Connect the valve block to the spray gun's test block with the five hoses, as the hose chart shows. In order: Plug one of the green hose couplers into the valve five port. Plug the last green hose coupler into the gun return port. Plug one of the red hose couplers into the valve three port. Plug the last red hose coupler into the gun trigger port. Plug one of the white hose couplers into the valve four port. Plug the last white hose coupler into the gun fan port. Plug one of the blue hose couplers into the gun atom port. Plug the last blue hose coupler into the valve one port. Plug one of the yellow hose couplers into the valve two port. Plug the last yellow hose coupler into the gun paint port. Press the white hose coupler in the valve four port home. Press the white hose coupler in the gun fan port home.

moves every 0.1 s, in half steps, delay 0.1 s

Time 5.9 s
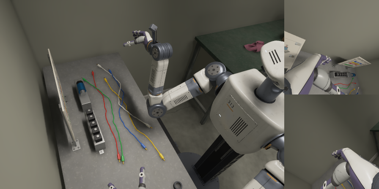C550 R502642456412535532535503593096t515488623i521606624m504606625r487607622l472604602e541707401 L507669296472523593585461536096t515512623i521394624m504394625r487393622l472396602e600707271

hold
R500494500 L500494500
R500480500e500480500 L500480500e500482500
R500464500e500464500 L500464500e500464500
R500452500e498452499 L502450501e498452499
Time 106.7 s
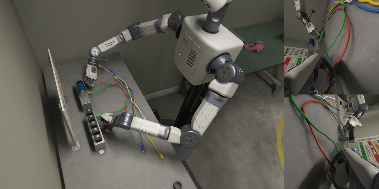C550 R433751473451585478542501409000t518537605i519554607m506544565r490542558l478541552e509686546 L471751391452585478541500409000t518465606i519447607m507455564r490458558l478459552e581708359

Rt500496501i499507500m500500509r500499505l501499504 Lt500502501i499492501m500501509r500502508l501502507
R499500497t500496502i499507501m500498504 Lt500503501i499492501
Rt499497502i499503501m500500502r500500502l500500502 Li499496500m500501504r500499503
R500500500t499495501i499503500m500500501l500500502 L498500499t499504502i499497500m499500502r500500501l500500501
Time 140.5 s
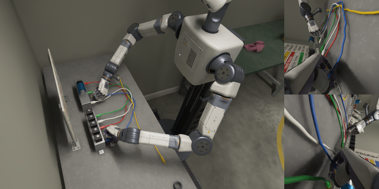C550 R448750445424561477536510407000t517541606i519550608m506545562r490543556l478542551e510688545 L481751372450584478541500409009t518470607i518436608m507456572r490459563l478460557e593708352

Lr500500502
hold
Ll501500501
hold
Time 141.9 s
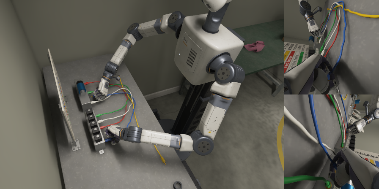C550 R448750445424560477536510407000t517541606i519550608m506545562r490543556l478542551e510688545 L482751372450584477541500409001t517467606i519445608m507457574r490460566l479460559e594708352

Lt501489495i502510494
L498500499t501490495m500500497r500500497
L497498498502500501500t501492496i502508495m500500497r500500497l501499498
L493496496503500502500m500500497l501499498
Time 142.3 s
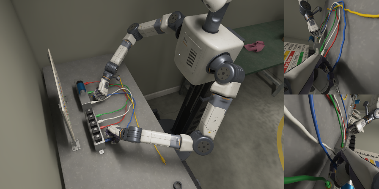C550 R448750445424560477536510407000t517541606i519550608m506545562r490543556l478542551e510688545 L481751372450584477541500409000t518464605i519446607m507457570r490460562l479460556e593708352

L488498493507498504500t501491496i501509495m500500497r500500497l501499498
L486498492509498505500t500489495i500511494m500500497l500500498
L483498490509500505500t501488494i501512493m500500497r500500497l500500498
L479498488t501486492i503514491m500500497l500500498
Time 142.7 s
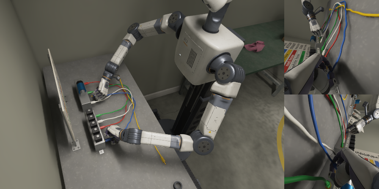C550 R449750445424560477536510407000t517541606i519550608m506545562r490543556l478542551e510688545 L481751372449584481542505409000t518464605i519446607m507457566r490460559l479459553e593709353

L478498486494500499500t501484491i503516490r500499498
L478496486484498495500t502482490i504517489m500499498l500499499
L478494486479498492500
L483498490484498492500r499499499
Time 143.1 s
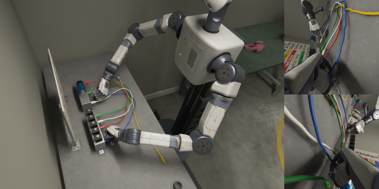C550 R449750445423560477536510407000t517541606i519550608m506545562r490543556l478542551e510688545 L480751371451584477541499409000t519463604i519446606m507456564r491459557l479459552e591707352

L485496491499500502500m500499499
L487496490512500507500
L492496493r500499499l500500499
L495496497
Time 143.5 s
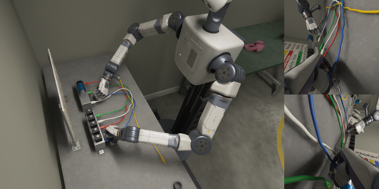C550 R449750445424560477536510407000t517541606i519550608m506545562r490543556l478542551e510688545 L480751371451584478541500409000t519463604i519446606m507455562r490458557l478458551e591708352

L495496497499498502500
hold
hold
R498522499
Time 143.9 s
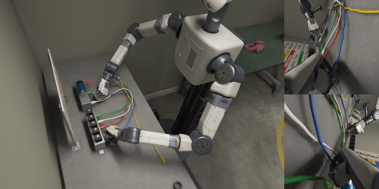C550 R449750445424560477536510407000t517541606i519550608m506545562r490543556l478542551e510688545 L480751371450584477542500409000t518463605i519446607m507455562r490458556l478458551e592708352

R498540499
R498546499t503515491
R499544502t503515490i503485488
R501536503t502509494i502492492m500500502r500499502l500499501
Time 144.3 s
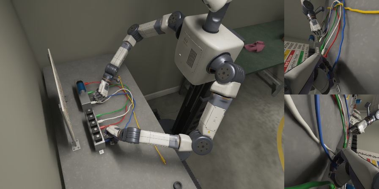C550 R448755444424560476536509407000t517541606i519550608m506545562r490543556l478542551e510689543 L480751371450584477542500409000t518463605i519446607m507455562r490458556l478458551e592708352

Rt501497500i499506498m500499507r500498506l501498505
R501524505506500501500t501487500i498516500m500499510l500499506
Rt501485501i498517500m500499510r500498508l501498507
Rt500485501i498515498m500500509r500499505
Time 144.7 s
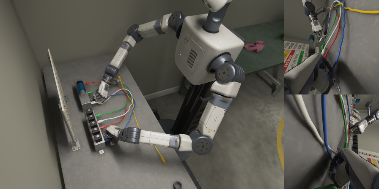C550 R448756445424560476535508407001t517535606i518559609m506544567r490541561l478540556e509689543 L480751371450584477542500409000t518463605i519446607m507455562r490458556l478458551e592708352

Rt500489501i499510497m500500508r500499503
Ri500508497m500500507r500500501l500500501
Rt501494501m500500501
R508506495
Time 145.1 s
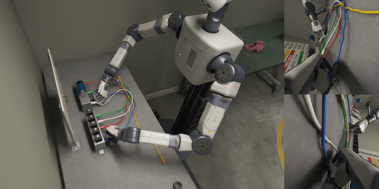C550 R447757445424560476535508407015t517525606i518566606m507543576r490540565l479539559e509689543 L480751371450584477542500409000t518463605i519446607m507455562r490458556l478458551e592708352

R508490495t501497500i499507501
R508472495t501498500i499507502m500500499
R506458494t500499500
R504464493i499506502
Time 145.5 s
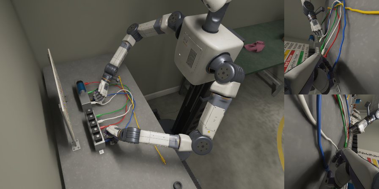C550 R448753445424561477536509407016t519525606i517568606m506544575r490540566l479539560e509688545 L480751371450584477542500409000t518463605i519447607m507455562r490458556l478458551e592708352

Rt497498501i499504502
Rt495497501
Ri499503501
Rt494497500i499502501
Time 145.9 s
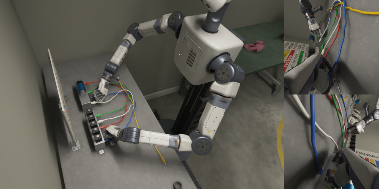C550 R448751445424561477536510407015t521527606i517570608m507544574r490540566l479539560e510688545 L480751371450584477542500409000t518463605i519447607m507455562r490458556l478458551e592708352

Rt493497500
Ri500501501
Rt493497500
Rt493497500i500501500
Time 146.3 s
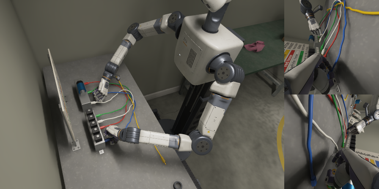C550 R448751445424561477536510407014t519527606i517568608m507544574r490540566l479539560e510688545 L480751371450584477542500409000t518463605i519447607m507455562r490458556l478458550e592708352

R499488495
Rt492496500i499501500
hold
hold
